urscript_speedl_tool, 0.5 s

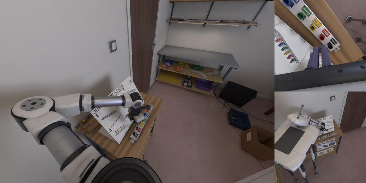R -11 580 334, -1 100 0, 53 0 -85, 8. Base. Camera 682, 0 66 75, 100 0 0

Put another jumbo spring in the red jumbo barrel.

speedl(in_tool([0.013, 0.011, 0.066, 0.00, 0.00, 0.00]), a=5)
rq_move(254)
set_base([0.000, 0.000, 0.000])
